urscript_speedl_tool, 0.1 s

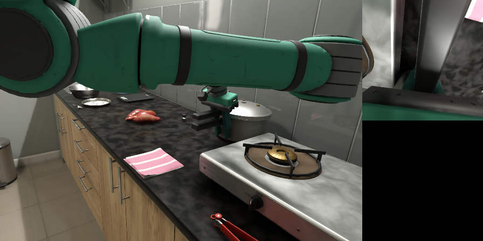R 167 330 835, 22 95 20, -67 0 74, 32. Camera 1256, 1 32 95, 100 -4 0

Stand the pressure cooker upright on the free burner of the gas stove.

speedl(in_tool([-0.004, 0.003, -0.031, 0.00, 0.00, 0.00]), a=5)
rq_move(212)
